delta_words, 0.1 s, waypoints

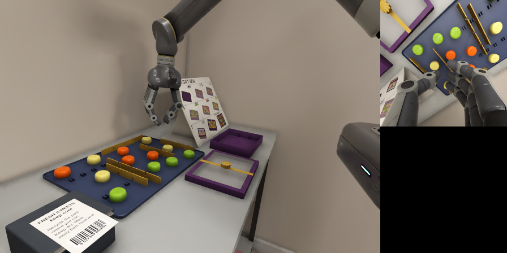R -87 188 716, -4 100 -2, -94 -5 -33, 11, tips 0 -18 176, 30 16 178, 0 16 178, -30 16 178. Base. Camera 1156, 2 29 96, 100 -6 0

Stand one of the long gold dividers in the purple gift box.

R left 30 down 10 away 10 cw 9 tipleft 1 open 1t500499500i500500500m500500501r500500501 B500500501
